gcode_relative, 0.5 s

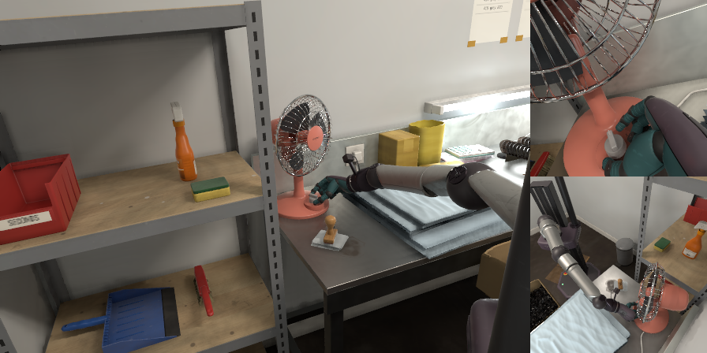R 618 615 850, -42 70 -58, 84 54 4, 26, tips 15 18 124, 15 75 125, 6 44 75, -10 40 66, -21 40 59. Camera -401 252 1382, 82 44 -38, 44 -89 -8

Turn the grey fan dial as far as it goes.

G91 G1 X0.0 Y0.0 Z0.0 A0.0 B0.0 C0.0 S16.1
M100 (thumb) -0.4 3.3 0.1
M100 (index) 0.2 -6.8 0.1
